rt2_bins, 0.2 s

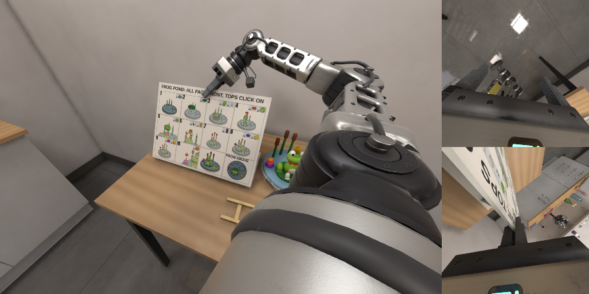R 453 -467 262, 52 53 -67, -23 84 49, 3. L 380 310 188, 0 0 -100, 70 -71 0, 110. Base. Head -53 39. Camera 91 -69 464, 46 -62 -63, -80 -60 0

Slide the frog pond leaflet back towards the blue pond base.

0 127 128 128 128 128 128 255 128 128 128 128 128 128 0 128 128 128 128 128
